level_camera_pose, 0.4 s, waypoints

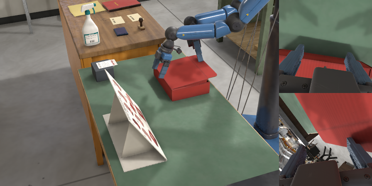R 280 952 1775, 15 56 -81, 20 79 58, 93. L 43 981 1679, -35 93 -9, -29 -2 96, 94. Base. Camera 1094, -3 55 83, 100 6 0
R570738694515556419520579558093 L511745670465593491471498596094 B500500500

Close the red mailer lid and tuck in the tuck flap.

R570739694515556419520579558094 L509746671465593491471498596094
